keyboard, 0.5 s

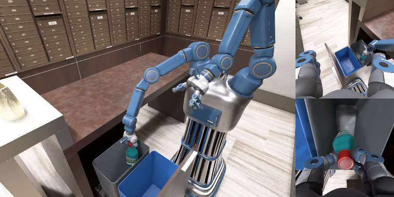R -116 887 751, -3 100 2, -76 -3 65, 23, tips 0 -24 115, 15 19 116, -17 23 116. L 168 389 598, -72 62 -31, -40 0 92, 115, tips 0 72 116, 15 -71 118, -15 -70 118. Camera 1539, 0 56 83, 100 0 0

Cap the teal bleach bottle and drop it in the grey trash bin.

R> f49 x15 L> f49
